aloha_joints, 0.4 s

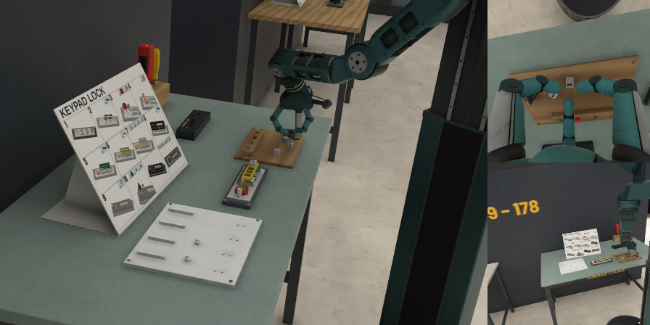R joints 88 34 49 -39 -91 -77, 27 -461 46, 0 0 -100, 99 -15 0, 27, tips 0 -22 136, 19 11 137, -19 11 137. Torso joints 817. Base. Camera 1490 613 744, -70 -59 -40, -68 73 9
[1.534, 0.586, 0.849, -0.685, -1.591, -1.340, 0.18, 0.000, -0.022, 0.136, 0.019, 0.011, 0.137, -0.019, 0.011, 0.137, 0.817, 0.000, 0.000, 0.000]

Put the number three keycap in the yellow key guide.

[1.533, 0.604, 0.767, -0.685, -1.542, -1.299, 0.18, 0.000, -0.021, 0.136, 0.018, 0.011, 0.136, -0.018, 0.010, 0.136, 0.817, 0.000, 0.000, 0.000]
